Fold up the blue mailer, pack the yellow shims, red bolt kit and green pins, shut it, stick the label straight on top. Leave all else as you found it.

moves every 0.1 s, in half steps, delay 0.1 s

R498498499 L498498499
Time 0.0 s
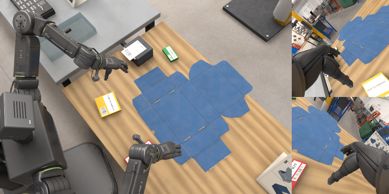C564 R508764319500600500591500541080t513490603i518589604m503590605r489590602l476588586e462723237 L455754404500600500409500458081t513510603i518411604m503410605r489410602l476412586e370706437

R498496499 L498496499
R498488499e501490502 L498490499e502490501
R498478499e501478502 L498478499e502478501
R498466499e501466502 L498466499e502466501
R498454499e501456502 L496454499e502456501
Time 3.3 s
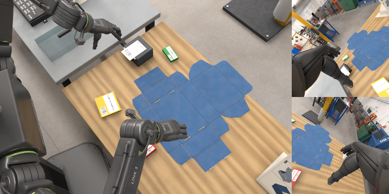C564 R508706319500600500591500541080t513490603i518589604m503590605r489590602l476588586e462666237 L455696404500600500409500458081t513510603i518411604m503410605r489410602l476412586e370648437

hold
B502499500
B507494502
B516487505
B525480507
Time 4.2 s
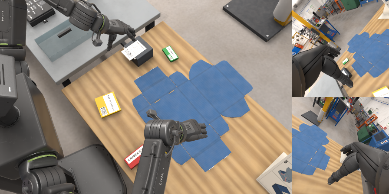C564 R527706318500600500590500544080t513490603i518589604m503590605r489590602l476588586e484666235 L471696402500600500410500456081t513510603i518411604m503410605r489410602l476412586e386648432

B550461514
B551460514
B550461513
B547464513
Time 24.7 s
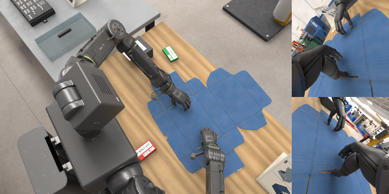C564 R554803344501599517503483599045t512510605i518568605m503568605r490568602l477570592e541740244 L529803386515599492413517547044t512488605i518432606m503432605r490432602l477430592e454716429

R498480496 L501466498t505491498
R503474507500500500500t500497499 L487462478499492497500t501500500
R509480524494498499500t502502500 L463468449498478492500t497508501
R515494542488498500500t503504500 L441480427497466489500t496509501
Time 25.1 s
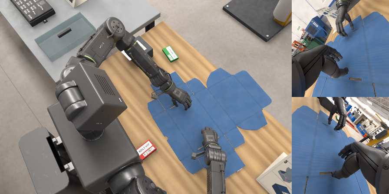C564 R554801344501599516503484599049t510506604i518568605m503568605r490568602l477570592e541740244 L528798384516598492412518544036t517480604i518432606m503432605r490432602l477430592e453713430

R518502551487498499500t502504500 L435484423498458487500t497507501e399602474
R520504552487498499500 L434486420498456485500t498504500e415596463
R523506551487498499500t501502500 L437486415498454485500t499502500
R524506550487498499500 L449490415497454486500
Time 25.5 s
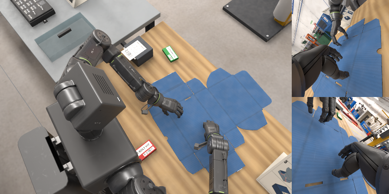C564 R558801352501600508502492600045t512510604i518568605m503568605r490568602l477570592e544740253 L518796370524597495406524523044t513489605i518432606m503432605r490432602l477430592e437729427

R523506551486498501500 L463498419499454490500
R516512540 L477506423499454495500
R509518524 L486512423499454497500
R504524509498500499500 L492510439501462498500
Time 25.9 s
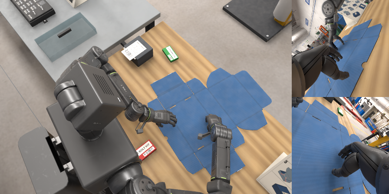C564 R561803360500600501501499600044t513511604i518568605m503568605r490568602l477570592e546741265 L512796357529596501404529497045t513489605i518432606m503432605r490432602l477430592e431744417

R500526500 L495506462
R499522497 L496502484500490500500
Le508502498
R499522497
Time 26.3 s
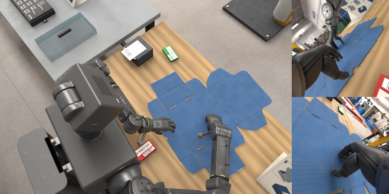C564 R562805361500600501501499600045t513510604i518568605m503568605r490568602l477570592e545741268 L511797351529595505406530484045t513489605i518432606m503432605r490432602l477430592e433753408

hold
Rt500502501 L503500499
Rt500503501
Rm500501501
Rt500503501
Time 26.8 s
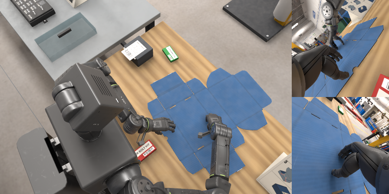C564 R562805361500600500501500600045t513510604i518567605m504567605r490568602l477570592e545741269 L511797351529596505406530484045t513489605i518432606m503432605r490432602l477430592e434753408

L503500502
Rt500504501m500502501 L505500503
hold
Rt500504500
hold
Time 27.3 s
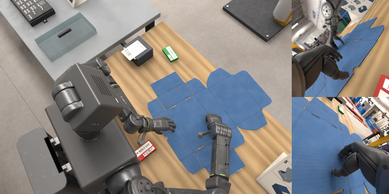C564 R562805361500600500501500600044t513510605i518567605m504567605r490568602l477570592e545741269 L511797351529596505406530484045t513489605i518432606m503432605r490432602l477430592e434753408

Rm499502501
hold
Rt500504500
R499524495t500505500
R499526495
hold
R499528495m500503501
Rt500505500
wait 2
Rt500505500
Rt500506500 Lt500504501i499495501m500507498r500504499l500501500
Lt500512500i497487500m500522485r500517491l502512499
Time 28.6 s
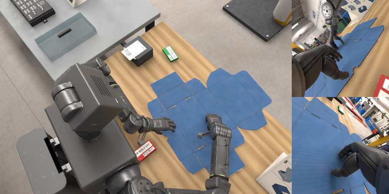C564 R562805361501600500501500600045t513510604i518568605m503568605r490568602l477570592e545741269 L511797351529596505406530484045t513489605i518432606m503432605r490432602l477430592e434753408

Lt500518499i496482498m501529469r501532474l504529489
Lt500517498i496484497m502523464r502529461l505535471
Lm502510473r502517466l503524461
Ri500499501 Lr500503480l502509472
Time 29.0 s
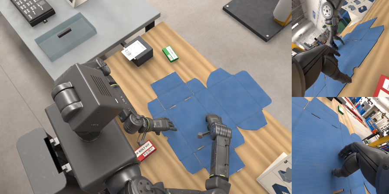C564 R562805361501600501501499600045t513510604i518568605m503568605r490568602l477570592e545741269 L511797351529596505406530484055t513505604i514415605m504461577r491463578l481459581e434753408

Lm500500494r500500491l500501487
Lr500499496l501500497
L502508501t500492501i500509500l500499497
Ri500499500 L500524504t500489498i500516492l500499497
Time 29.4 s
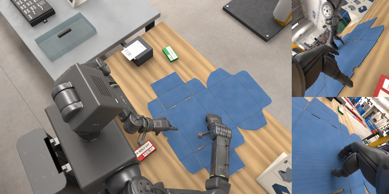C564 R562805361500600501501499600045t513510604i518568606m503568605r490568602l477570592e545741269 L511797351529596505406530484061t513510603i513411604m505463563r491466557l482468553e434753408

L499534506t500486492i500517488r500500499
Rt500507501 L499528506t500488487i500511488
Lt500491489i500503494
Lt500496494i500501498
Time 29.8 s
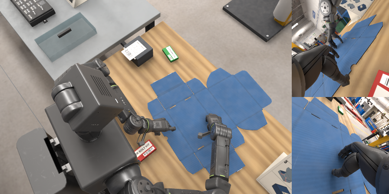C564 R562805361500600501501499600045t513510604i518568606m503568605r490568602l477570592e545741269 L511801352529595505406530484036t513495597i513430593m505463562r492466556l482467550e433753407

Rt500507500 Lt500499500i500501499
Lt500496501i501507499m500500498r500500498l500500499
Ri500499499 Lt500499499i500501500m501500500r500501500l501500500
Li500499500m500500501r500500501
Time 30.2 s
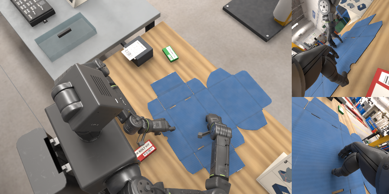C564 R562805361500600500501500600044t513511605i518568606m503568605r490568602l477570592e545741269 L511801352529596505406530484028t513490593i513434591m505463561r492466555l482467550e433753407

Rt500507499m499502500 Lm500500501r500500501l500500501
L503502502i500498500
R499528497
Ri500501501m500501501
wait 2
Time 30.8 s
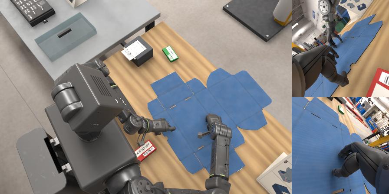C564 R562805361501600500501500600044t512511604i517567605m503568605r490568602l477570592e545741269 L511801352529596505406530484030t513490591i513431591m505463562r492466556l482467550e433753407

Rm500501501 L507512500
L507524500499498502500
Rt500507500i500502500 L508532498
L508532498
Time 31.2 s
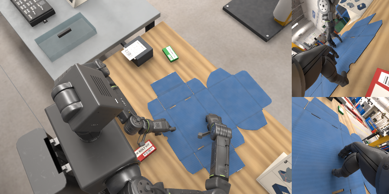C564 R562805361500600501501499600044t513511604i518566605m503568605r490568602l477570592e545741269 L511803352529596505406529484030t513490591i513431591m505463562r492466556l482467550e433754407

Ri500503500 L513522501500498500500
L516512508
Ri500503501 L519506511
Rt500508501m500500502 L519504511e513496506
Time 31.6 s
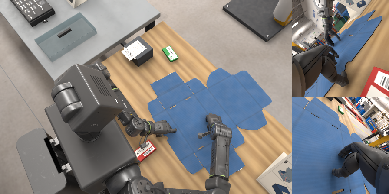C564 R562805361501600501501499600044t513511604i518567605m503568605r490568602l477570592e545741269 L513807352529596505406529483030t513490591i513431591m505463562r492466556l482467550e434755405

Ri500503501 L515504509
Rm500500501
Ri500503500 L510506506
hold
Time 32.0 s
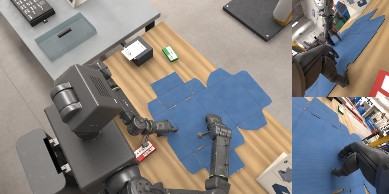C564 R561804361501600501501499600044t512511605i518568606m503568606r490568602l477570592e545741269 L514806352528596505406529482032t514492591i513431591m505463562r492466556l482467550e435755406

Rt501507499 Lt498498499
hold
Ri500501499 L509502505t498497499
Rm500499500 L509496505t498497499
L505492503
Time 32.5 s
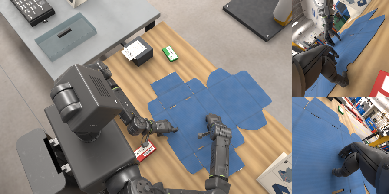C564 R561805361501600501501499600045t512511604i518569605m503568605r490568602l477570592e545741269 L514806352528596505406529482032t514492591i513431591m505463562r492466556l482467550e435755406

Ri500499500 L495494497t497496499
L491502495
Ri500498501 L495510497
L503512502
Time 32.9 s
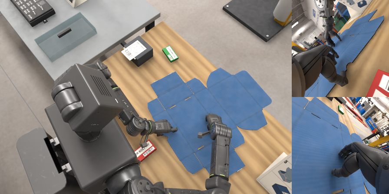C564 R562805361501600500501500600045t513510604i518569605m503568605r490568602l477570592e545741269 L513806352529596505406529482029t511488590i513431591m505463562r492466556l482467550e434755405

Ri500498500 L514508508t501501500
Ri500497500m500500501 L517500510500500493500t502502500
L514490508504500479500
Rt501508500 L509480505506500466500t501500500
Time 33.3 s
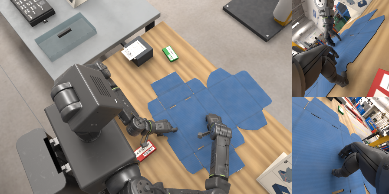C564 R562805361501600501501499600045t512510604i518569605m503568605r490568602l477570592e545741269 L514806353531595506407531483031t513491591i513431591m505463562r492466556l482467550e434755405

Rt501509500 L507470504507500462500e478502498
Ri500497500 L512458507505500468500t499497499
Ri500496500 L522446513t499496499
L537438520501500494500t498494498
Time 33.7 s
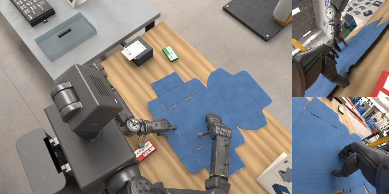C564 R562805361501600501501499600045t512510604i518569605m503568605r490568602l477570592e545741269 L514801353548587509414548484034t514494592i513431591m505463562r492466556l482467550e430755405

Rm501500501 L548442525500500504500t499497499
R499530495 L556452531499500509500t499500500e541476525
Rt501510500i500496500 L563466536497500512500t500501500
L568488542498500515500
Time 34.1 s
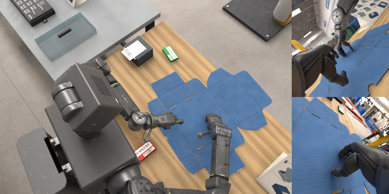C564 R562805361501600501501499600045t513510604i518568605m504567605r490568602l477570592e545741269 L522791357546588509413547484029t513489591i513431591m505463562r492466556l482467550e434752408

L569510549496500519500
L565526558497500517500
L561534570e529476518
R498528496i499496500 L548530564
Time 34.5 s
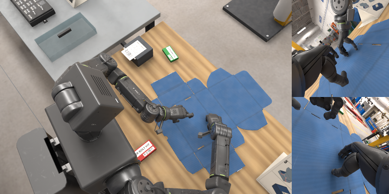C564 R562805361501600500501500600045t513510605i518568605m504567605r490568602l477570592e545741269 L533793366538592507409538483030t513489591i513431591m505463562r492466556l482467550e442749411

Rm500501501 L529520541
hold
R497528493t500511499 L504504505
hold
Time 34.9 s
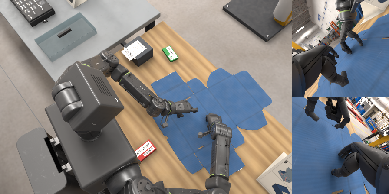C564 R562805361501600500501500600045t513510605i518568606m504567605r490568602l477570592e545741269 L538796372537593507409538483030t513489591i513431591m505463562r492466556l482467550e444746413

hold
Rt500511499
Ri499495499
hold
Rt500512499m500501500 L500502500
R498528496i500501500
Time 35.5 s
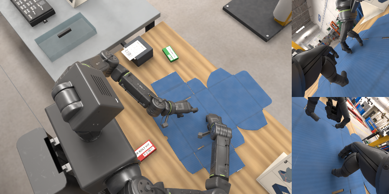C564 R562805361501600501501499600043t513511604i517565605m503568605r490568602l477570592e545741269 L538796373537593507409538483030t513489591i513431591m505463562r492466556l482467550e444746413

Ri501503501
Ri501504501
Ri501505501
Rt500510500
Ri501506501m499499501 L498502496
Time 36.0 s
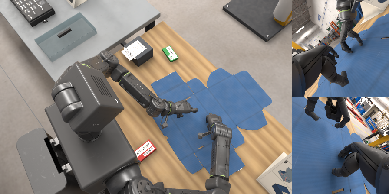C564 R562805360500600500501500600042t513512604i517564605m504569605r490568602l477570592e545741269 L538796372537593507409538483030t513489591i513431591m505463562r492466556l482467550e444746413

Ri501507501 L475500476498500503500
Rm499498501 L447500452499502506500
Ri501508500 L427500435499502506500e474518489
L420502428499502506500e472522485
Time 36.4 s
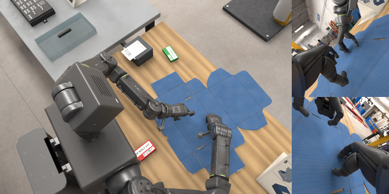C564 R562805361500600500501500600042t513512605i517565605m503569605r490568602l477570592e545741269 L532796367535593506408536483030t513489591i513431591m505463562r492466556l482467550e442747412

Ri501508500m500498501 L417510429498500508500e470524480
Rt500509500 L420522435497500510500e468526476
Ri500498500 L431536449497500510500e471524475
Rt500510499i499495500 L446546462498500508500e474520477
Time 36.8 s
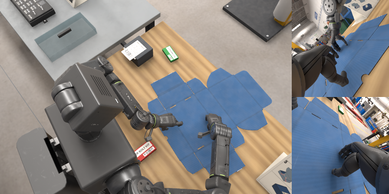C564 R562805361501600500501500600047t512511605i518573605m503568605r490568602l477570592e545741269 L518798355531595505407532483030t513489591i513431591m505463562r492466556l482467550e437751409

Rt500507499i499498500m500498500 L469550479
Rt501510499i499497500m500497500 L488548493
Rt501512499i500497500 L503534502
Rt501510499i500498500 L512518507
